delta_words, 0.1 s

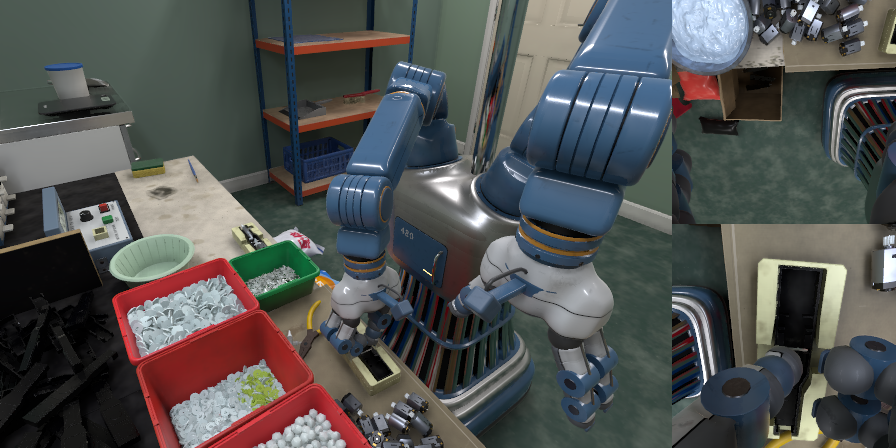R 49 454 417, 8 99 -13, -87 1 -50, 6, tips 0 -1 115, 15 27 95, -15 28 95. L 179 301 264, 0 100 0, -55 0 83, 115, tips 0 72 116, 15 -71 117, -15 -71 117. Camera 510, 0 52 85, 100 1 0

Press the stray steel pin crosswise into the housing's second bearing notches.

R right 1 down 7 near 1 tipright 2t500500500i500500500m500499500 L right 0
